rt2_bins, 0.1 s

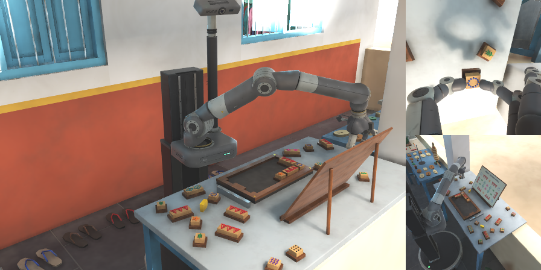R 548 560 961, -3 23 -97, -16 96 23, 24, tips 0 -26 158, 30 113 166, 0 22 160, -30 107 170. Base. Camera 1534 -841 1652, -80 47 -36, 51 86 -2

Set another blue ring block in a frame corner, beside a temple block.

0 118 113 129 128 128 128 239 128 128 128 128 128 128 128 128 128 128 126 129 128 128 128
